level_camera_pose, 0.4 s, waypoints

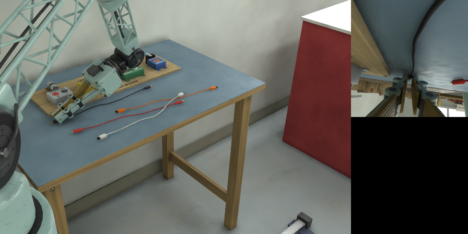R -401 759 1224, -68 43 -59, 66 0 -75, 9. Camera 783, 0 53 85, 100 0 0
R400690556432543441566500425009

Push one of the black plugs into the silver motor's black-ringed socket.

R400677561443565449578524443000
